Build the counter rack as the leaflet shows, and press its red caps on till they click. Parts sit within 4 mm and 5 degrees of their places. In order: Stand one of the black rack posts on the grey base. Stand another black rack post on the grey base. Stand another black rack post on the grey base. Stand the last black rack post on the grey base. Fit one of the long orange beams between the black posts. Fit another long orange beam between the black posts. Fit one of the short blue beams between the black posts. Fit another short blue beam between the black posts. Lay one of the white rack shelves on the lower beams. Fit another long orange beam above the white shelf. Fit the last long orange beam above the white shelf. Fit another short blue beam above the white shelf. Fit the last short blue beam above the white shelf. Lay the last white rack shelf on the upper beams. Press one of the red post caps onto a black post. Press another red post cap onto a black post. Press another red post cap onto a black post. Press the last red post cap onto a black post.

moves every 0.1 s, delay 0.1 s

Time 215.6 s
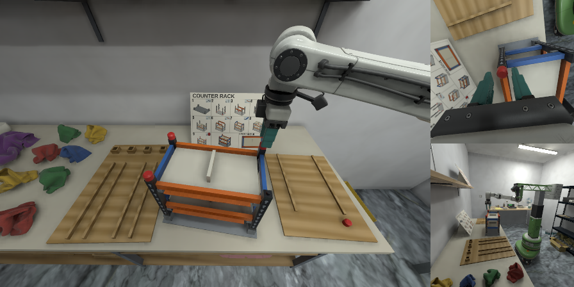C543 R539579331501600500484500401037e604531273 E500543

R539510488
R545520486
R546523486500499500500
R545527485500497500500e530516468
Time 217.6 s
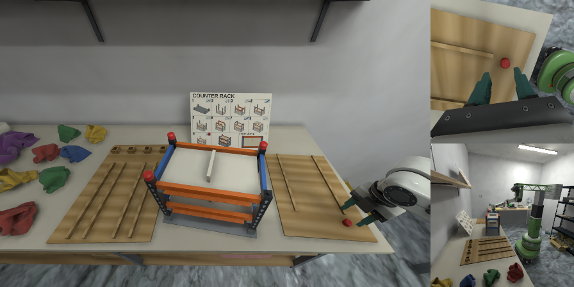C543 R618640297499600500532500405045e636562215 E500543

hold
hold
hold
hold
R499510500499499500500
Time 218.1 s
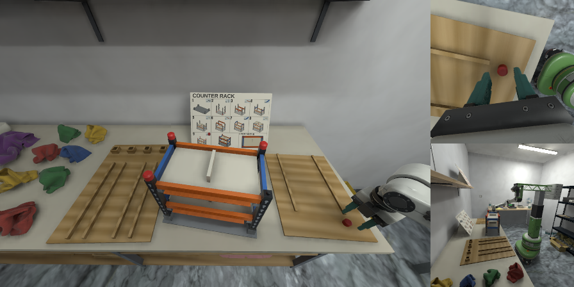C543 R620642297499600501533501405045e636563214 E500543

R498520499499499499500
R498521499
R500516500
R500509500
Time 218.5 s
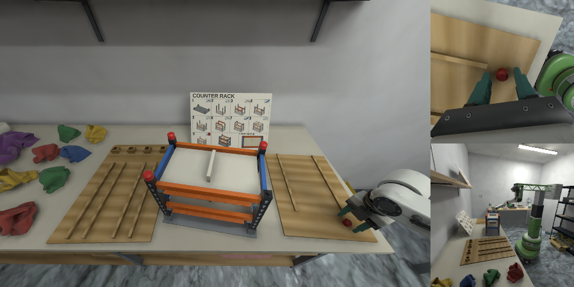C543 R619650296500600500534500406045e635567215 E500543

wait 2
R500500500500500500460
R500500500500500500460
R500499500500500500460
R500499500
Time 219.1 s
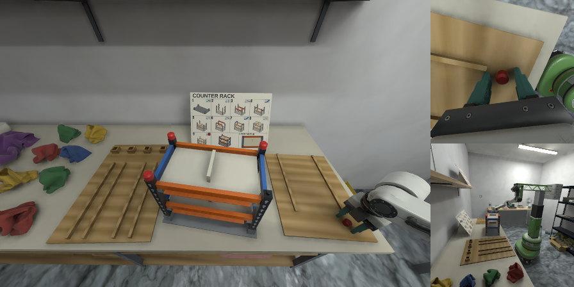C543 R619650296500600500534500406042e634568215 E500543

R500499500500500500462
R500500500
hold
hold
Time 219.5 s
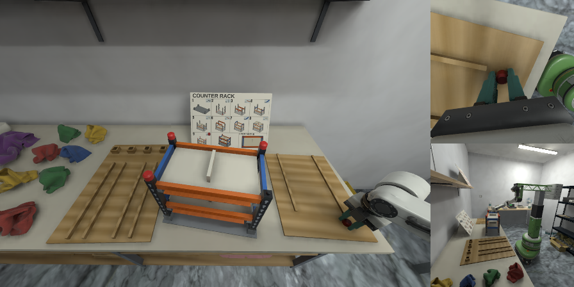C543 R619650297500600500534500406023e634568215 E500543

R500498500
R500488500
R498476500
R488468499e506482500
R477465498e505482502
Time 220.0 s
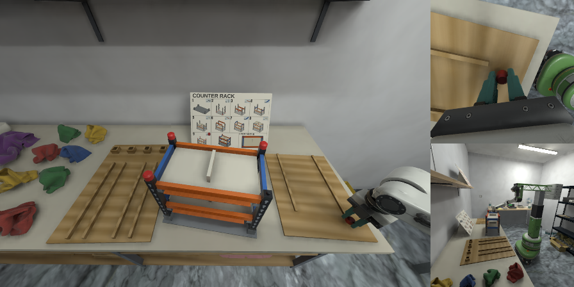C543 R617642296500600500534500406023e636563215 E500543

R467463498e504483504
R461462498e502484509
R458462498500502501500e501486511
R458462498500505501500e500485514
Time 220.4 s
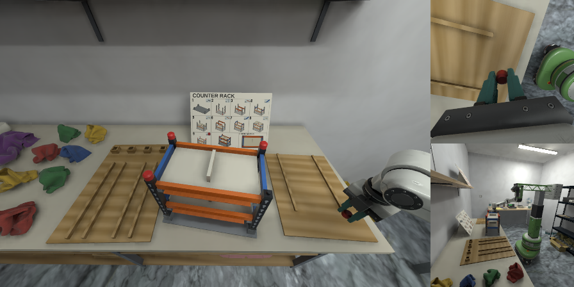C543 R602626296500600500533500405023e637556218 E500543

R458463498500507500500e498488518
R458463498499508500500e496487523
R458464498499510501500e495484525
R458464499500511501500
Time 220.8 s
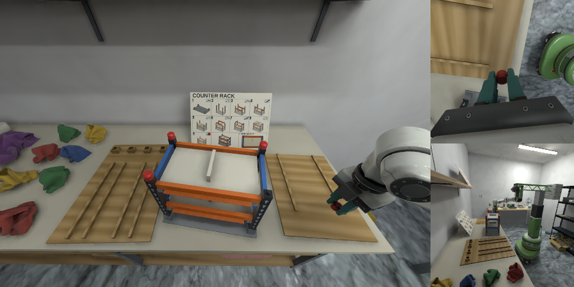C543 R584610295500600500521500402023e636550227 E500543

R457463499500512501500
R457463498500512500500
R457464498500512500500
R456465498500512501500
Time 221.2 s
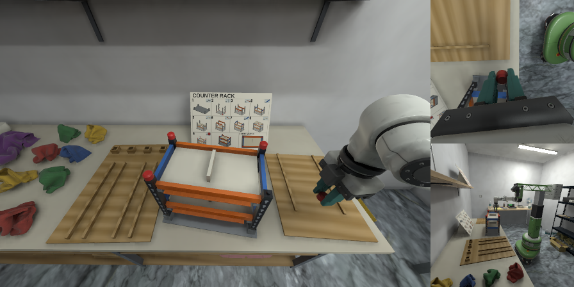C543 R565594295500600501504501400023e632542240 E500543

R455466498500512501500e481475535
R454468497500511500500e477472536
R452473496500509500500e473476537
R452480495500507501500e472480534
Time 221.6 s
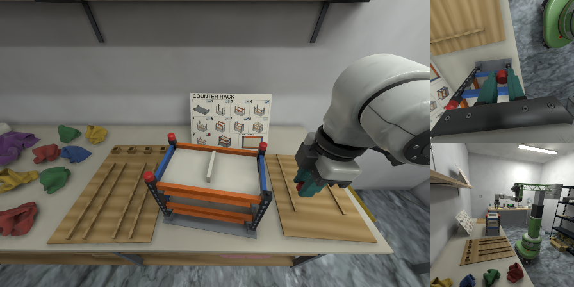C543 R546581293501600501488501401023e622532255 E500543

R457489495
R465499496
R480510498499501500500
R493515499
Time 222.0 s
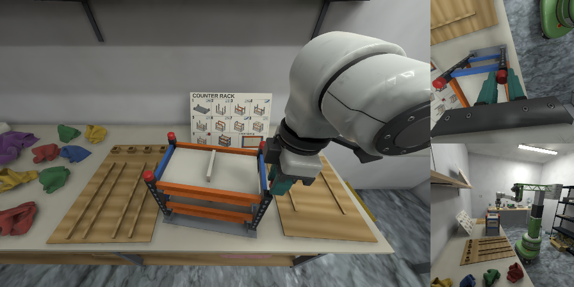C543 R531580292500600500484500401023e613529266 E500543

R499511499
R500505500
hold
hold
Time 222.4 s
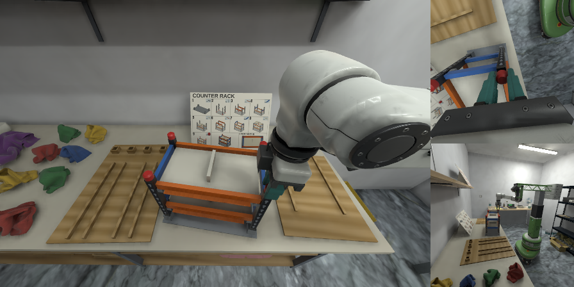C543 R531583292500600500484500401023e613531266 E500543

R501500500
R501501500
R501504500
R500506500
R500507500
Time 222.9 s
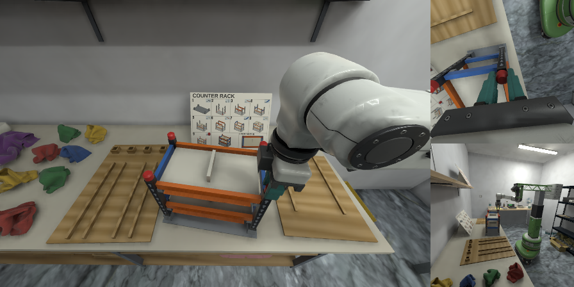C543 R531584292500600500484500401023e613532266 E500543

R500507500
R500507500
R500509500
R500511500
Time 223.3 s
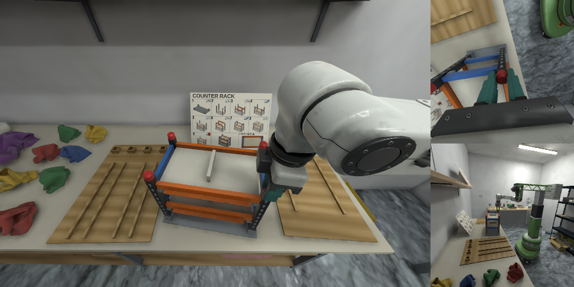C543 R531586292500600500484500401023e613534266 E500543

R500513499
hold
hold
R501504499500499500500
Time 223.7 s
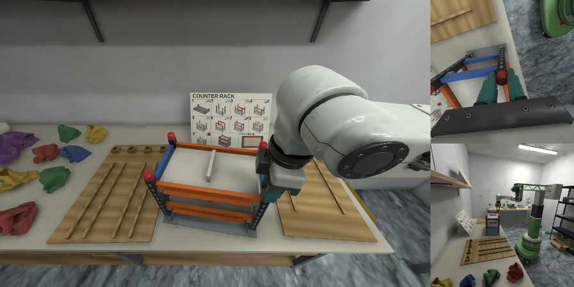C543 R531587292500600500483500401023e613535266 E500543

R501499499
R501494500
R500490500
R500490500
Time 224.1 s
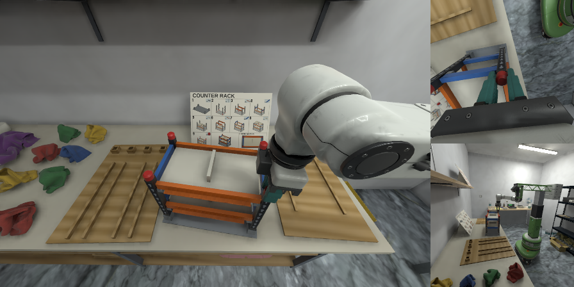C543 R531586292500600500484500401023e613534266 E500543

hold
hold
hold
R500504500
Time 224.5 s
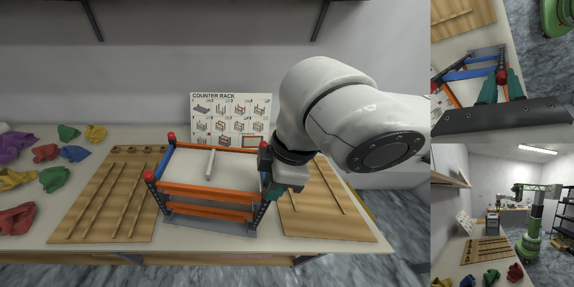C543 R531585292500600500484500401023e613533266 E500543

R500509499500500500515
R500507499
hold
hold
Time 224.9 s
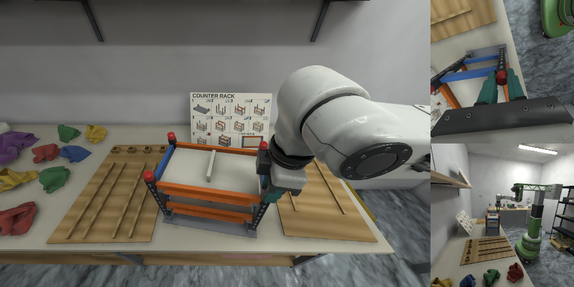C543 R531587292500600500484500401026e613535266 E500543

hold
hold
R500497500
R500486500e499488500
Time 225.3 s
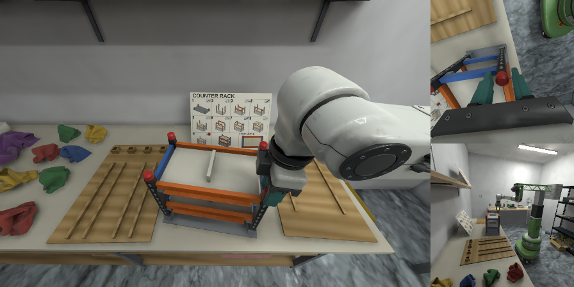C543 R531587292500600500484500401038e613535266 E500543

R500473499500500500522e499478499
R496463493
R493458486
R489456478500500500500
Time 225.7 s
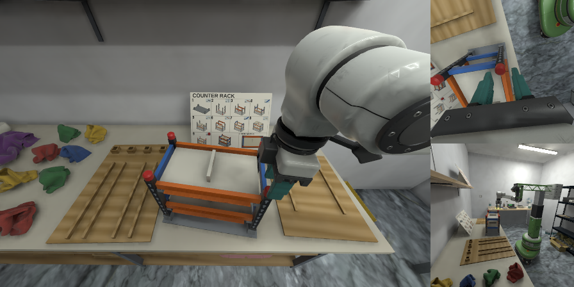C543 R530573289500600500484500401045e612524265 E500543

R487456472
R485457469
R486460469e489464497
R488469474
